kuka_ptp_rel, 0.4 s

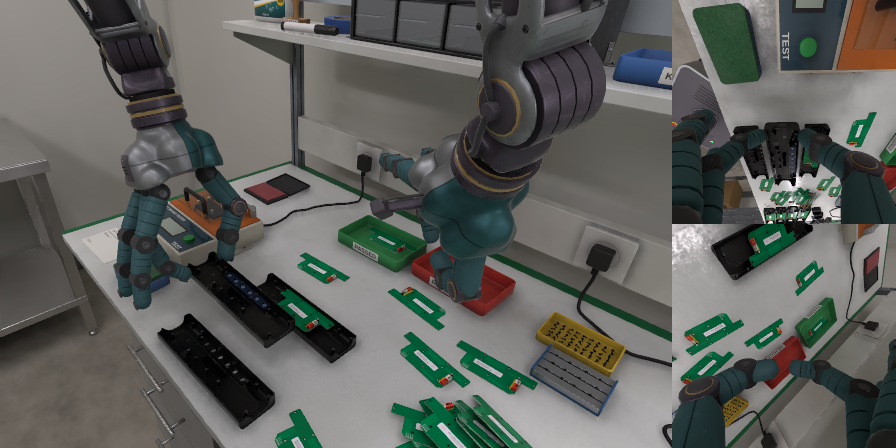R joints 13 46 -38 117 120 36 -166, 628 -533 154, 56 3 -83, 80 23 55, 15, tips 0 -23 208, 37 165 206, 0 20 211, -37 164 207. L joints -38 81 -38 76 48 51 123, 681 -149 87, -17 -22 -96, 70 -72 4, 53, tips 0 39 231, 37 -127 231, 0 -43 234, -37 -125 232. Torso joints 232. Camera 64 -379 524, 86 0 -50, 2 -100 3

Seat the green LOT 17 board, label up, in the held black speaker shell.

R: PTP_REL {A1 -2.97, A2 5.33, A3 -1.13, A4 -10.61, A5 -18.11, A6 -5.37, A7 9.29}
R: GRIP(15.1)
L: PTP_REL {A1 -1.08, A2 -1.91, A3 -0.66, A4 1.08, A5 -0.56, A6 1.15, A7 0.56}
L: GRIP(38.5)
L: SET_index({index_x 0.0, index_y 1.7, index_z 0.1})
SET_torso({t1 -1.4})
